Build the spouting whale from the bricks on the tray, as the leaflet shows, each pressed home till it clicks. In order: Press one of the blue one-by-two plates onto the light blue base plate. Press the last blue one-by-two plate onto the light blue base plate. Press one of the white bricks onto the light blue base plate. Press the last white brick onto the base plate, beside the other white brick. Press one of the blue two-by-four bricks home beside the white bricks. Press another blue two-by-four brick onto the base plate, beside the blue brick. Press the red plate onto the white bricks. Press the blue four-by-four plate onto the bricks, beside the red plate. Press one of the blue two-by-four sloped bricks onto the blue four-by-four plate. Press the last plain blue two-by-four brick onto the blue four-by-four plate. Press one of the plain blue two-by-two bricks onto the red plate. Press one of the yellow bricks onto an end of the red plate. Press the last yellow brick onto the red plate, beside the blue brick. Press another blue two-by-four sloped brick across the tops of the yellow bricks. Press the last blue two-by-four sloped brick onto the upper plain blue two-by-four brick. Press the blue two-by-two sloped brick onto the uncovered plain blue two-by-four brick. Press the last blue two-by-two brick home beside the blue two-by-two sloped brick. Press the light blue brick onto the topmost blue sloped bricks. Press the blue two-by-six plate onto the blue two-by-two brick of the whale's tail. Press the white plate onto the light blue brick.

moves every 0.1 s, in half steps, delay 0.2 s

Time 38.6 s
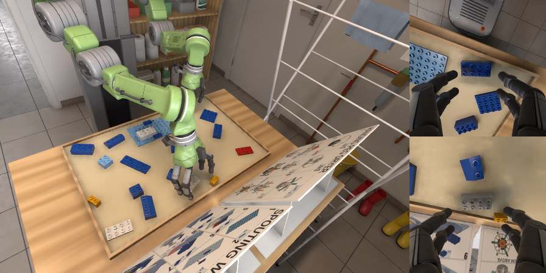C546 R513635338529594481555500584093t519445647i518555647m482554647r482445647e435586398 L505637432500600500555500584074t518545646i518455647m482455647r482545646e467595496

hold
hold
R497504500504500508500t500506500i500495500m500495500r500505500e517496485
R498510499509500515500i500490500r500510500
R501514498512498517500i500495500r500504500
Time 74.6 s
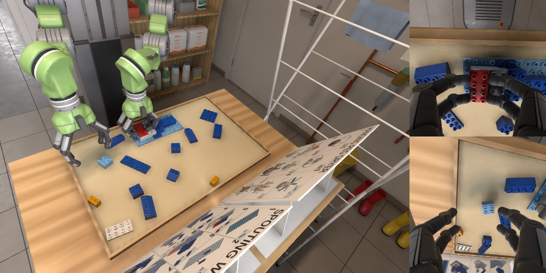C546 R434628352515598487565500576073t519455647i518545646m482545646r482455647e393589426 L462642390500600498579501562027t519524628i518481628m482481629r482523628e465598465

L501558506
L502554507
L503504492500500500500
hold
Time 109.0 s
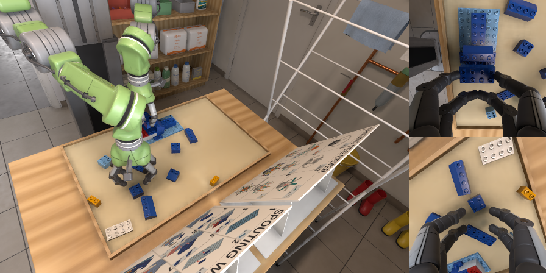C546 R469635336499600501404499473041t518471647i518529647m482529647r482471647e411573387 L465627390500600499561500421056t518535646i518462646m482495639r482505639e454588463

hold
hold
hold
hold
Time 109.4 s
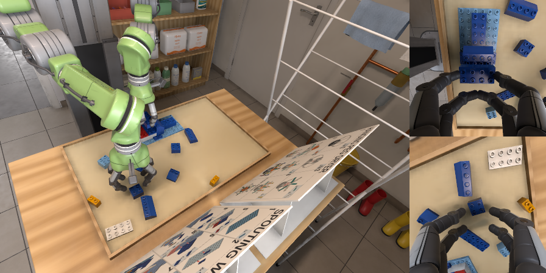C546 R469636335500600500406500466041t518471647i518529647m482529647r482471647e411574387 L465627390500600499561500421056t518535646i518462646m482495639r482505639e454588463

hold
R500498503
hold
R500498503
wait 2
R499500502500492500500 L502512504
R497500500500484500500 L502524504e499506504
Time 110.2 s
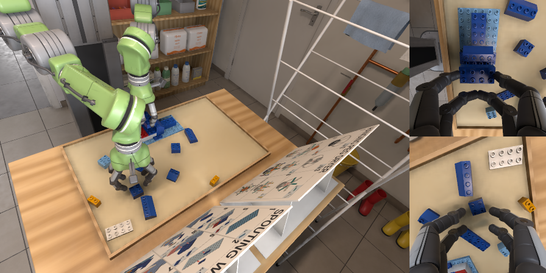C546 R469636336500600500406500466041t518471647i518529647m482529647r482471647e411574387 L465627390500600499561500421056t518535646i518462646m482495639r482505639e454588463

R497500500500472500500 L502528504
R496500499500466500500 L502524504
R496500499500470500500 L502516504500502500500
R497498500498478499500 L500508503
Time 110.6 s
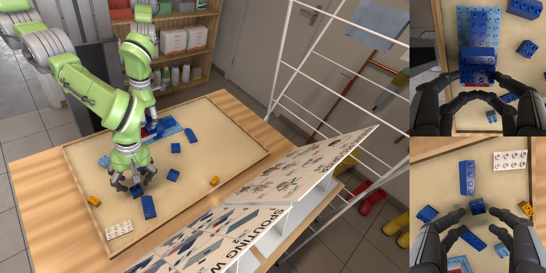C546 R469636335500600500412500452041t518471647i518529647m482529647r482471647e411573387 L465632390500600500561500421056t518535646i518462646m482495639r482505639e454590464

R499500502 L499506502
L499506502
R499498502500500500500 L499508502
hold
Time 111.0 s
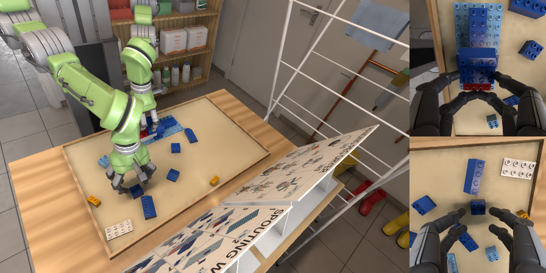C546 R468637335500600499419500441041t518471647i518529647m482529647r482471647e411573387 L466634390500600500561500420056t518535646i518462646m482495639r482505639e454591465

L499508502
hold
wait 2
L499504504t500473492i500540488m500511494r500488494
L499500504t500490498i500515498m500504498r500496498
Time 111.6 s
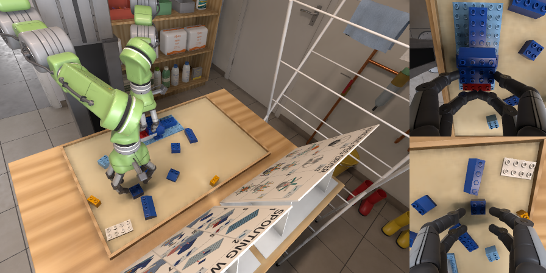C546 R468636335500600500419500441041t518471647i518529647m482529647r482471647e411572387 L466634390500600500561500420056t518534646i518462646m482495639r482506639e454591464

L499498502t500501500i500499500m500499500r500501500
Lt500501500i500499500m500499500r500501500
L498496503t500501500i500499500m500499500r500501500
L498490503t500502500i500499500m500498500r500502500
L499478502t500505500i500495500m500492502r500508502
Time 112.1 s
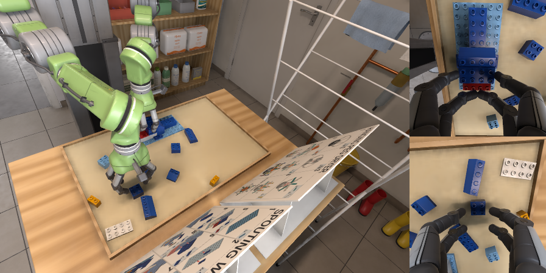C546 R468637335500600500419500441041t518471647i518529647m482529647r482471647e411573387 L466634390500600500561500420061t518537646i518459646m482493640r482507640e454591464

L502468497t500511500i500489500m500476505r500524505
L519474479t500509500i500491500m500469506r500531506
L533488460t500504500i500496500m500474504r500526504
L532500462t500499500i500501500m500484502
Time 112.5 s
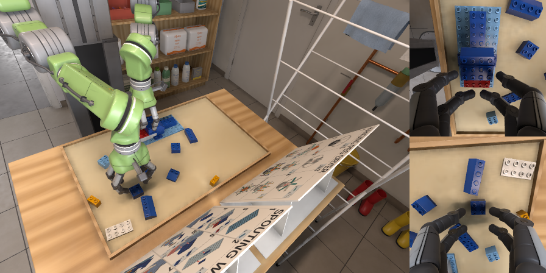C546 R468636335500600500419500441041t518471647i518529647m482529647r482471647e411572387 L466629390500600500560500420077t518545646i518452647m482479643r482522644e455588462

L520510475t500497500i500503500r500507500
L506526492i500504500m500496500
L499540502i500505500m500498500r500502500
L498548506i500507501
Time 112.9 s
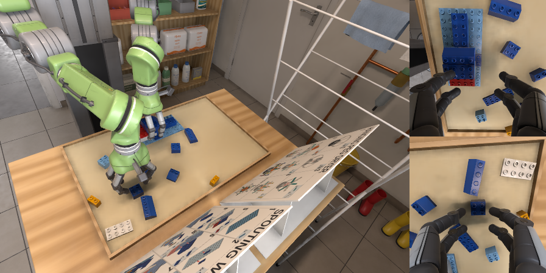C546 R468637335500600500419500441041t518471647i518529647m482529647r482471647e411572387 L472630382500600500561500420078t518545646i518451646m482458646r482542646e457588455

L498550506i500508502
L498550506i500509504
L499546504i500509506
Li500510508
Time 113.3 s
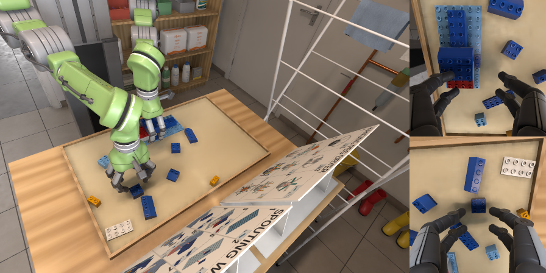C546 R468636336500600499419500441041t518471647i518529647m482529647r482471647e411572387 L472633382499600502560503420078t518544646i518451641m482457646r482543646e457588453

L499538504i500511509
L499520504i500513509
L499500504i500514509
L499490504i500514507
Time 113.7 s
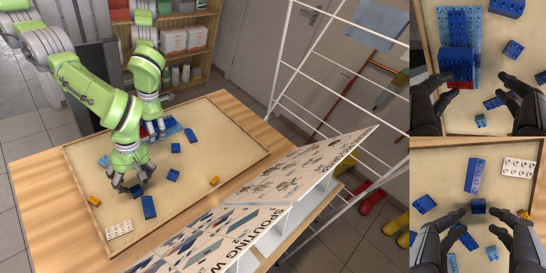C546 R468636336500600499419500441041t518471647i518529647m482529647r482471647e411573387 L472632382498600505560505420078t518544646i518451643m482457646r482543646e457587452

L500484503i500513504
L500488503i500513501
L498492503i500500498
Li500493496
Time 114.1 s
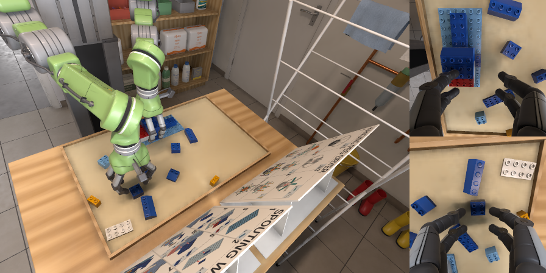C546 R468637335500600500419500441041t518471647i518529647m482529647r482471647e411573387 L472630382499600502560502420066t518544646i518463651m482457646r482543646e457587455

Li500491496
R499502502
R499514502
R498526503
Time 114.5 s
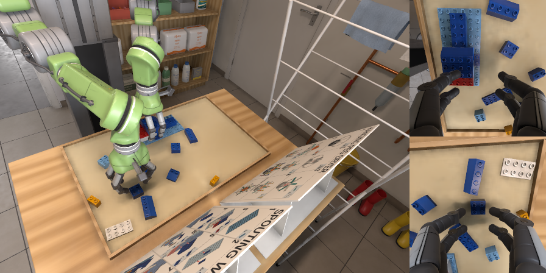C546 R468636335500600500419500441041t518471647i518529647m482529647r482471647e411573387 L472629382500600500560500420070t518544646i518458647m482457646r482543646e457587455

R496526505
R498520503
hold
hold
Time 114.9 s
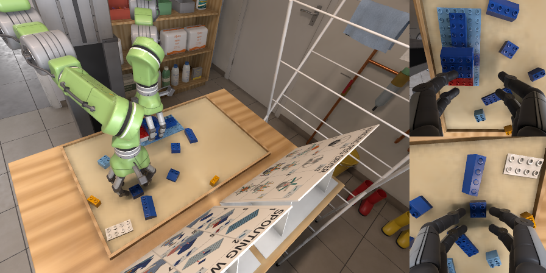C546 R468641335500600500419500441041t518471647i518529647m482529647r482471647e410575387 L472629382500600500561500420072t518544646i518456647m482457646r482543646e457587456

hold
hold
R496502502t500506500i500494500m500494500r500506500 L508492496500498500500t500499500i500501500m500501500
Rt500512500i500488500m500489500r500511500 L520484487499496502500
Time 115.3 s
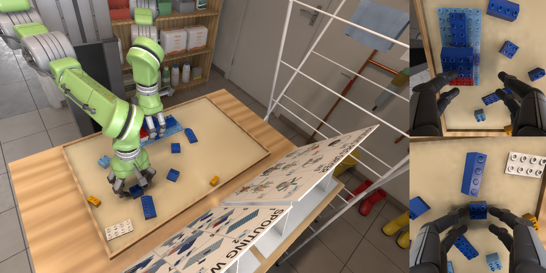C546 R468642335500600500419500441041t518471647i518529647m482529647r482471647e410575387 L472629382500600500561500420072t518544646i518456647m482457646r482543646e457587456

Rt500513500i500487500m500488500r500512500 L540486470498494503500
R499500502t500506500i500495500m500494500r500506500 L561492456496492505500
Rt500511495i500482492m500486494r500514494 L584498441492488507500
Rt500522488i500466482m500473485r500527485 L598504429492486507500
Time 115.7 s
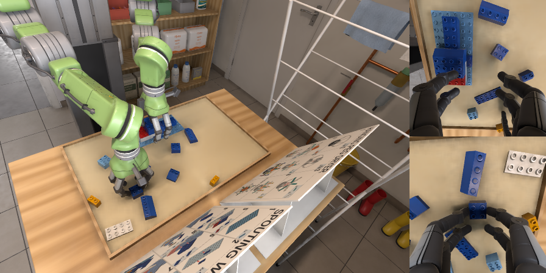C546 R468642336500600499419500441027t518479648i518523648m482518647r482482647e410575387 L480627376497600499564501423071t518544646i518457647m482457646r482543646e461585448

R499496502t500530483i500456473m500465477r500535477 L603506425492486507500
R499490502500502500500i500458475m500476485r500524485 L603506425490486507500
R498486506500510500500t500532484i500456474m500475485r500525485 L603510425488484506500
R496484512500524500500 L602512427489484504500
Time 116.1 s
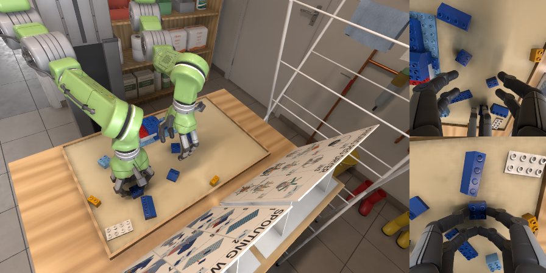C546 R468642335500600499419500441024t518480646i518521646m482505640r482495640e410575387 L502628360491599493571502430071t518544646i518457647m482457646r482543646e474581433

R495482519500544500500 L594512433489486504500
R493484525500564500500 L579514443489488504500
R494484531500580500500 L555518461492492501500
R493484535500590500500 L533516477493494500500
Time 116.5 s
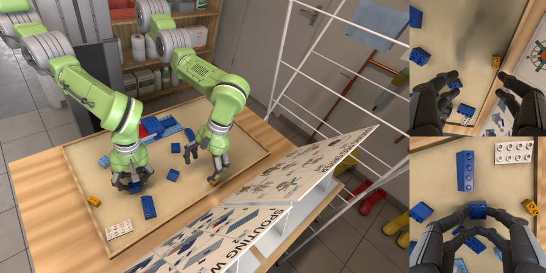C546 R467639339500600499405500469024t518480646i518521646m482505641r482495641e408576390 L522632345487598487578502437071t518544646i518457647m482457646r482543646e489571420

R491486538502594501500 L513510490
R491486538502596501500
R492486537500598500500
R492486537500596500500
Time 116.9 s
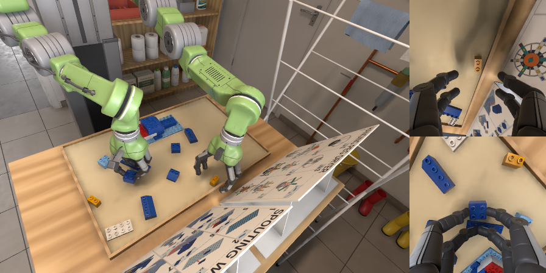C546 R466636346500600500407500537024t518480646i518521646m482505641r482495641e405580395 L526634342487598484579500439071t518544646i518457647m482457646r482543646e492567417

R492488537500596500500
R492488537502596501500
R492488537502596501500
R492488537500596500500
